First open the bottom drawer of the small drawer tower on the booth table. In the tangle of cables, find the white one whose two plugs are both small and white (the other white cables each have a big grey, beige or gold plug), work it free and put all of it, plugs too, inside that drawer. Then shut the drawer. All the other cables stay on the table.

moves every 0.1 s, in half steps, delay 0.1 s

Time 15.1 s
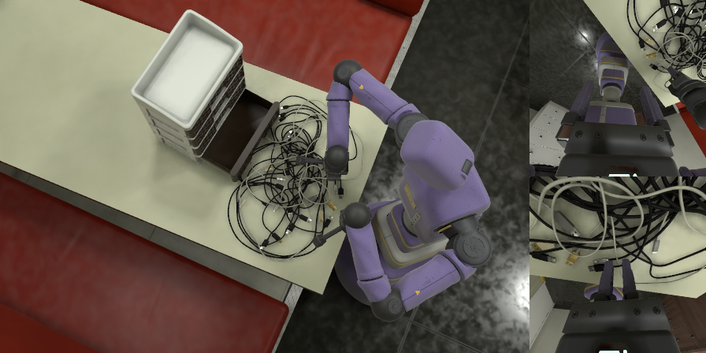C574 R531964383500600500501500600013e540897435 L537917332500600500465500594068e557886282

R505520496
R504518499
R502516499
R502514499
R502510499
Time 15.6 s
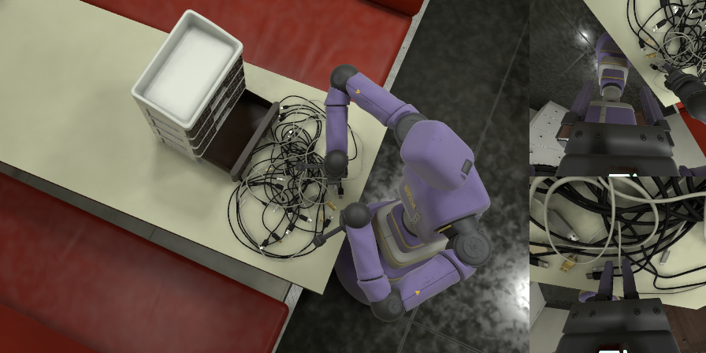C574 R531970382500600499496501600013e538900433 L537917332500600500465500594068e557886282

R502508499
R502508499500500500487
hold
R503508500
hold
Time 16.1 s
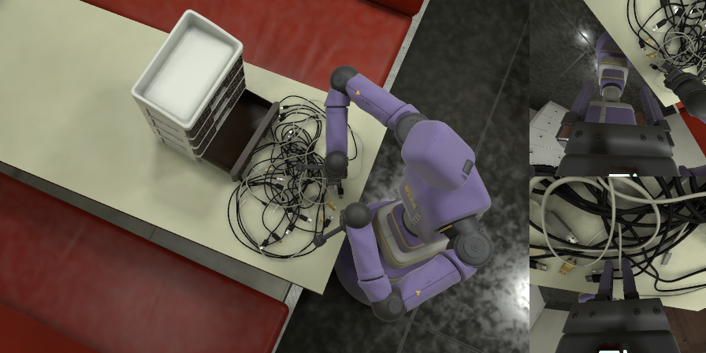C574 R531971382499600500496500600011e538900432 L538917332500600500465500594068e557886282

hold
hold
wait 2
R497480500499506498500
R490452503499514498500
R482430507500520500500
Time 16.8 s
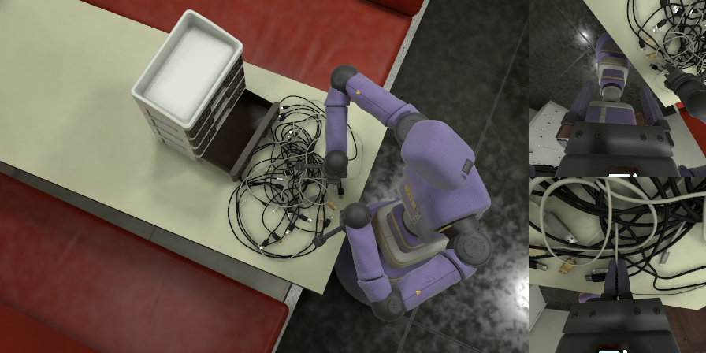C574 R530969383500600500498500600001e538899433 L537917332500600500465500594068e557886282

R479418509500526500500
R476414509500530500500
R473410509500532500500
R473408509500534500500
R473410509498532501500
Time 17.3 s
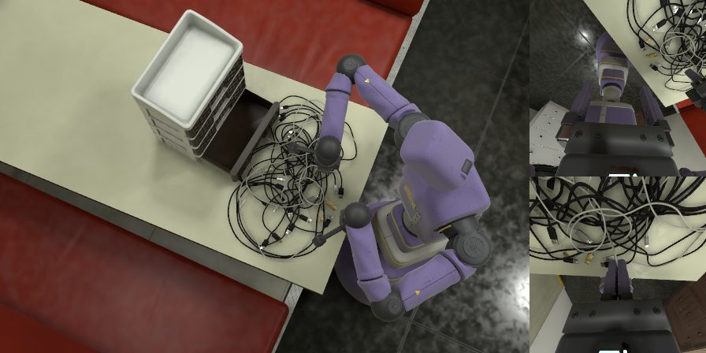C574 R524948385500600499523501597001e542892437 L537917332500600500465500594068e557886282

R477410506497528505500
R481408505494526512500
R485408504491522518500
R488408504489518522500
R490408503487514526500
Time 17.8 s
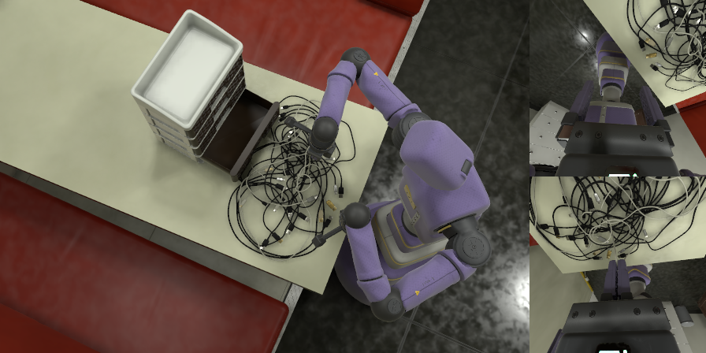C574 R517923387491599495547509588001e544887439 L537917332500600500465500594068e557886282

R493408501485512530500
R494408502485510530500
R494408502485510530500
R494408502485510533500
R496408501485510533500e503478497
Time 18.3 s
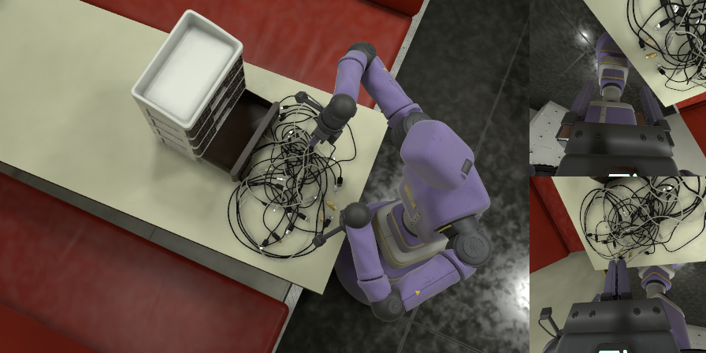C574 R514898388464592484551534579001e547883441 L537917332500600500465500594068e557886282

R496406501485510530500e502472496
R496406501484510531500e495476491
R496408501484512531500e491478489
R497410500485512533500e493474488
R499408498485510533500
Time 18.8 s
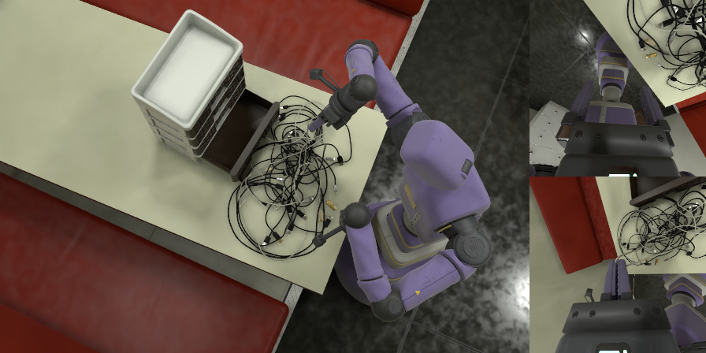C574 R512873389437575477545559567001e547876439 L537917332500600500465500594068e557886282

R499408498485510533500
R499410498485510533500
R500412497485510533500
R500412497485512533500
R500412497484512534500
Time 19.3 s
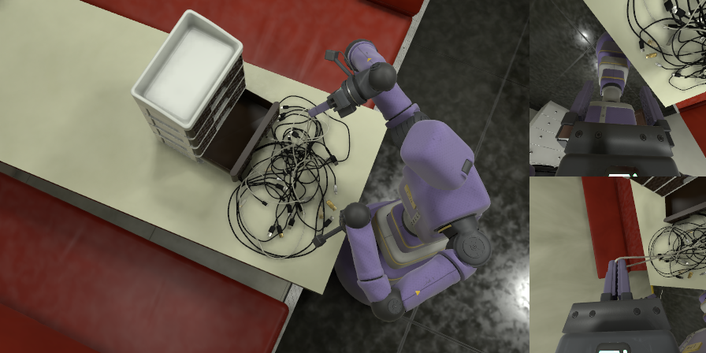C574 R510849389417550475531578554001e545868435 L537917332500600500465500594068e557886282

R503412497484510534500
R504410499485510533500e503474485
R503410497485510533500e505472483
R504410499484510534500
R504410499484512534500
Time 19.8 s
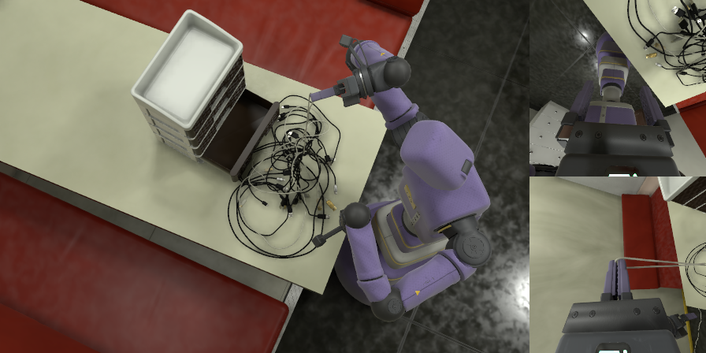C574 R509825388404520479511591539001e545860429 L537917332500600500465500594068e557886282

R506412498484512534500
R506412498484510534500
R507410499485510533500
R507410499486512534500
R507412499485512535500
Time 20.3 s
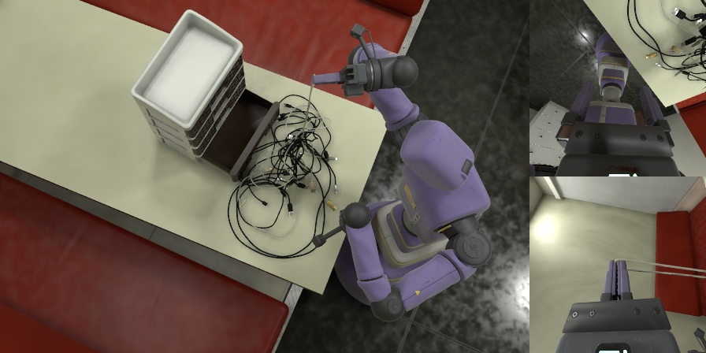C574 R509801389401489488487596525001e545852423 L537917332500600500465500594068e557886282

R507412499484510534500
R510412500484510534500e506476472
R510412500485512535500e509476470
R511412501485512535500
R511416501485510533500
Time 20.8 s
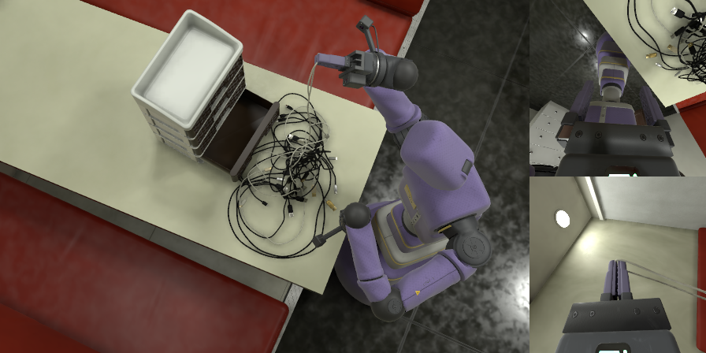C574 R510778389409460502460591514001e547845414 L537917332500600500465500594068e557886282

R510422500487510531500
R510450500491508520500
R509482498
hold
R503498500500500503500
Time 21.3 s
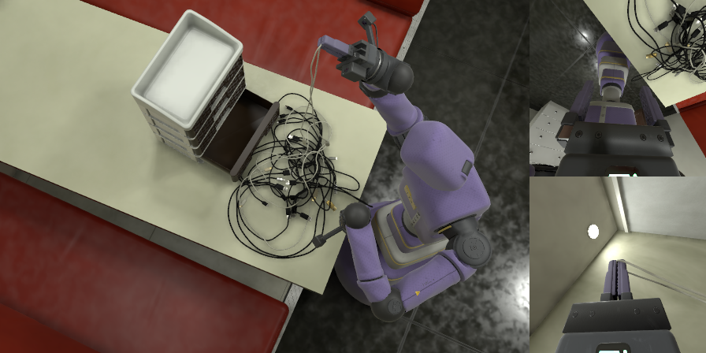C574 R511762389419443513444582509001e550840405 L537917332500600500465500594068e557886282

hold
hold
R506498498
hold
R507500497
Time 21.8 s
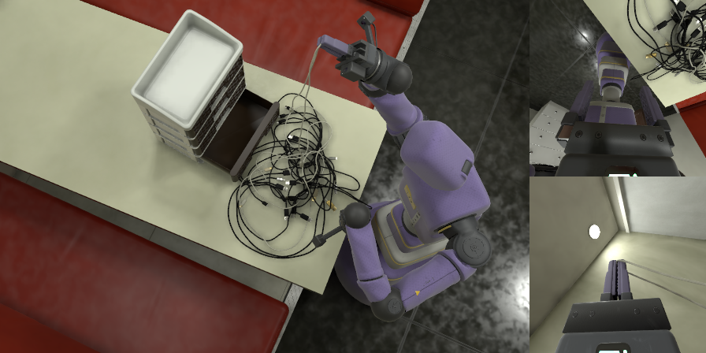C574 R511762389419442513443582509001e549840405 L537917332500600500465500594068e557886282

R507500497
hold
hold
hold
hold
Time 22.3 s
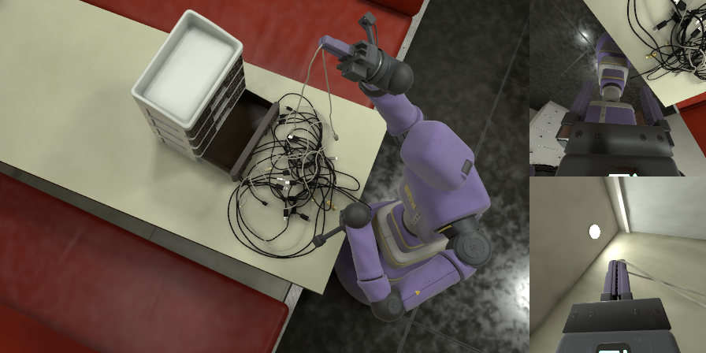C574 R511762389419442513443582509001e549840406 L537917332500600500465500594068e557886282

hold
hold
hold
hold
hold
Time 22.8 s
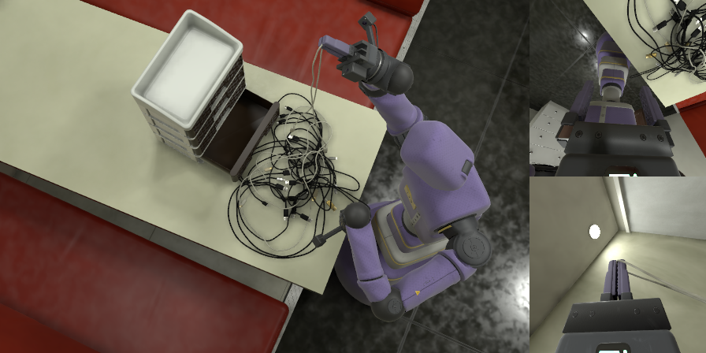C574 R511762389419442513443582509001e549840406 L537917332500600500465500594068e557886282

hold
hold
hold
hold
hold
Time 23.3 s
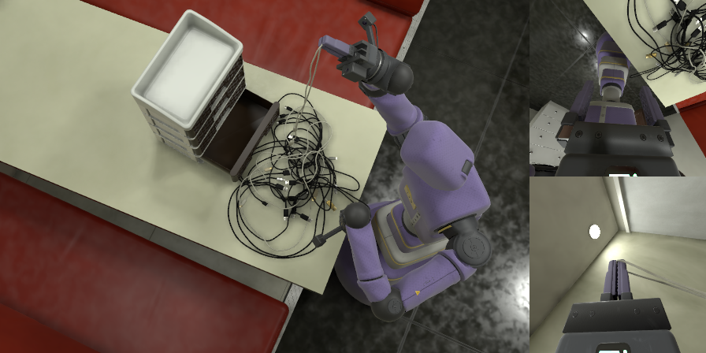C574 R511762389419442513443582509001e549840406 L537917332500600500465500594068e557886282

hold
hold
hold
hold
hold
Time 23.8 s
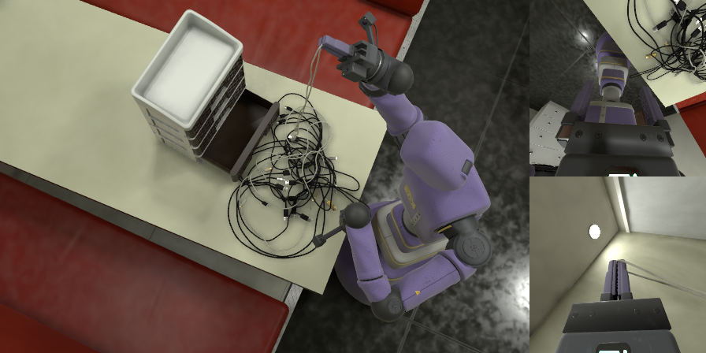C574 R511762389419442513443582509001e549840406 L537917332500600500465500594068e557886282

hold
hold
hold
hold
hold
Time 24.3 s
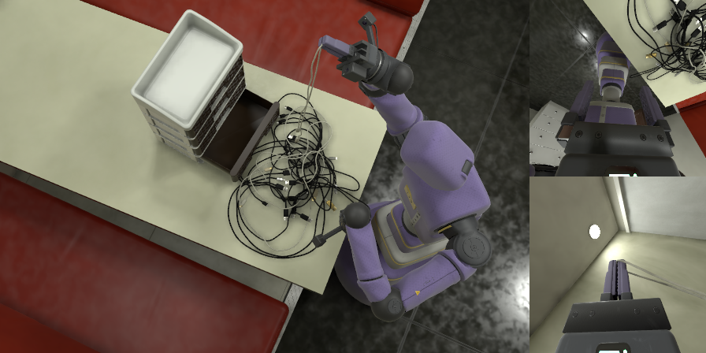C574 R511762389419442513443582509001e549840406 L537917332500600500465500594068e557886282

hold
hold
hold
hold
hold
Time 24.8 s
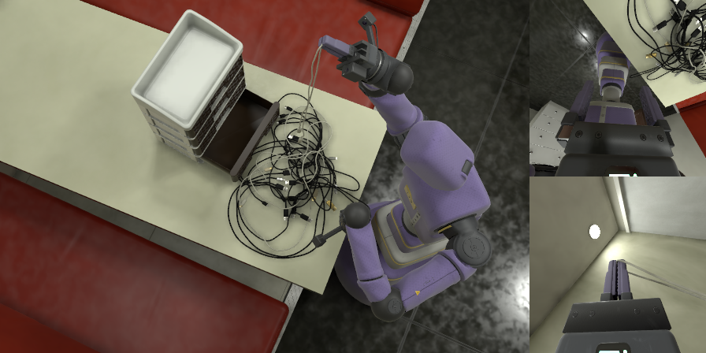C574 R511762389419442513443582509001e549840406 L537917332500600500465500594068e557886282

hold
hold
hold
hold
hold
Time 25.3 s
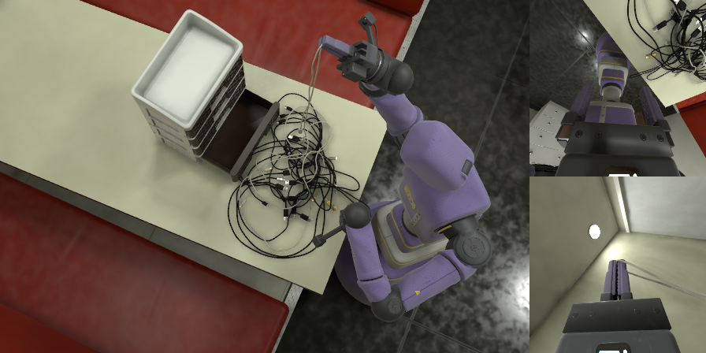C574 R511762389419442513443582509001e549840406 L537917332500600500465500594068e557886282

hold
hold
hold
hold
hold
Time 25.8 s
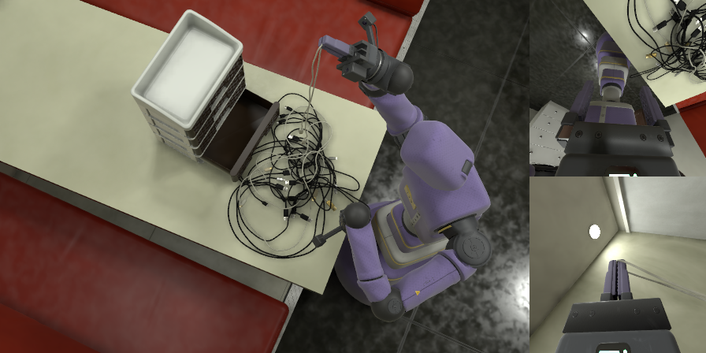C574 R511762389419442513443582509001e549840406 L537917332500600500465500594068e557886282

hold
hold
hold
hold
hold
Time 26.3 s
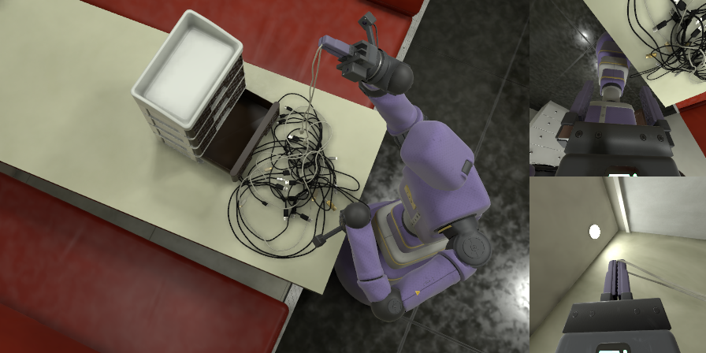C574 R511762389419442513443582509001e549840406 L537917332500600500465500594068e557886282

hold
hold
R471530503498502488500
R439562508496502475500
R425572509494502474500
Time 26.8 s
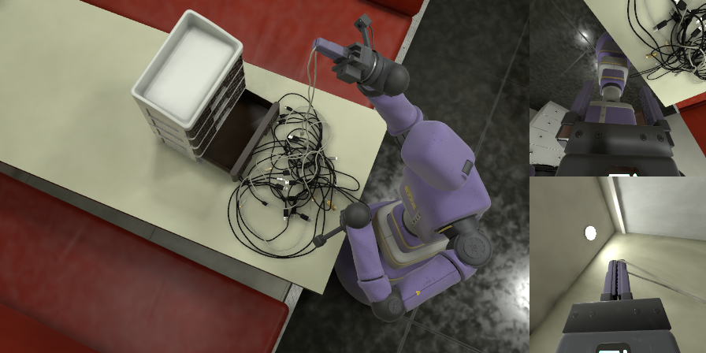C574 R506767390416448514448585508001e548841406 L538917332500600500465500594068e557886282

R425572509494504474500
R428572509495504471500
R432572508495504471500
R432572508495504471500
R429572508495504471500
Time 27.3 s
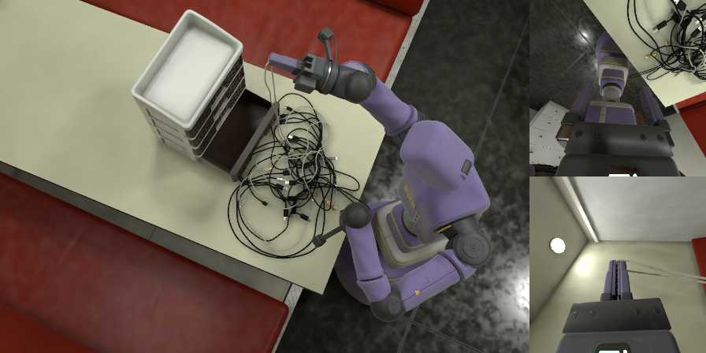C574 R485788393406472520473596505001e540848409 L537917332500600500465500594068e557886282

R428572509494504474500e481518495
R430570512496504475500
R431562520498502481500
R430556528497500487500
R429552537
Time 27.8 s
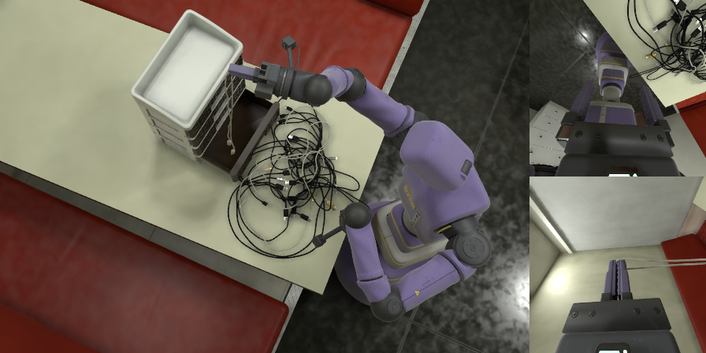C574 R464807397403494523495600501001e535854409 L537917332500600500465500594068e557886282

R436544539
R463524525
hold
hold
hold
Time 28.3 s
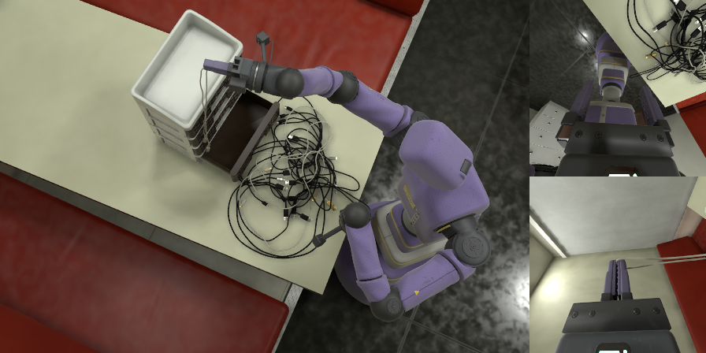C574 R452815404403496523496600501001e531859409 L537917332500600500465500594068e557886282

R504498499
hold
R504500499
hold
hold
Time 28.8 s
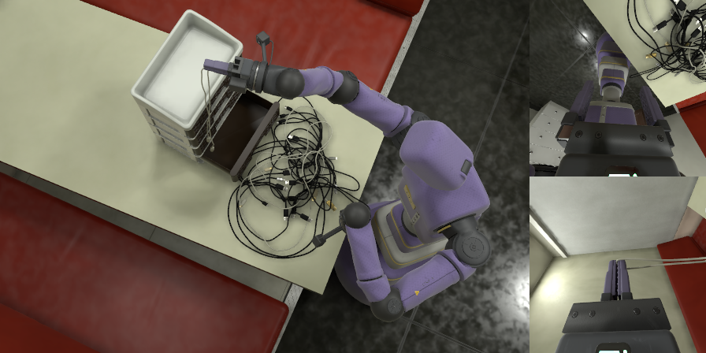C574 R452815404403496523496600501001e531859409 L537917332500600500465500594068e557886282

hold
hold
hold
hold
hold
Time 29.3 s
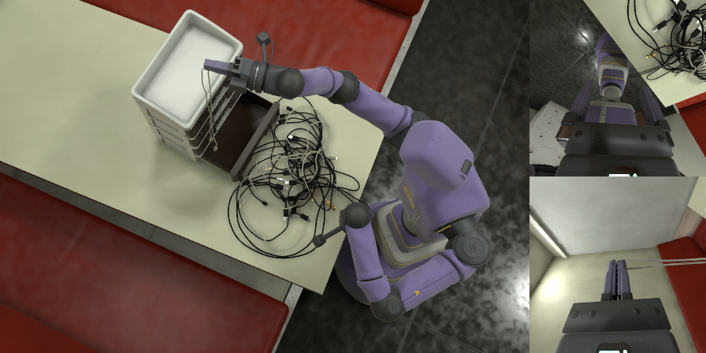C574 R452815404403496523496600501001e531859409 L537917332500600500465500594068e557886282

hold
hold
hold
hold
hold
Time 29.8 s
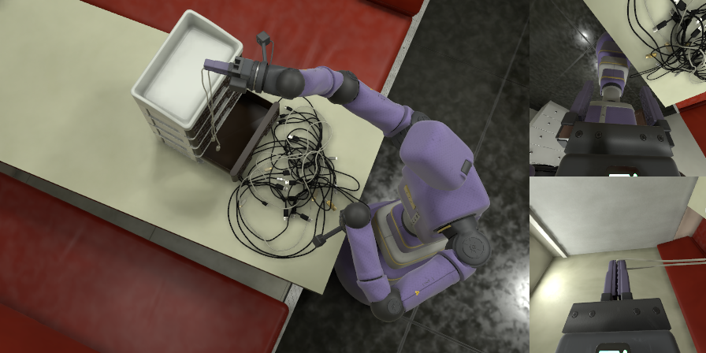C574 R452815404403496523496600501001e531859409 L537917332500600500465500594068e557886282

hold
hold
hold
hold
hold
